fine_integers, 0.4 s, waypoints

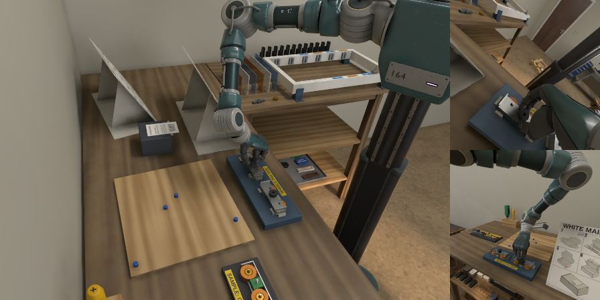R 226 -345 60, -2 0 -100, -91 41 1, 16, tips 10 31 123, 24 61 125, 6 64 125, -10 40 60, -21 40 55. Base. Camera 968 119 754, -63 -49 -60, -64 77 4
22550,-34507,5962,17011,-26226,-83,1613,991,3123,12302,2416,6108,12460,641,6364,12453,-976,3997,5995,-2068,3997,5461,0,0,0

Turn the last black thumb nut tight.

22434,-34515,5949,6217,-30689,-99,113,2167,4502,11947,2247,5568,12312,583,5558,12197,-973,4143,5624,-2121,4121,5131,-6,6,2
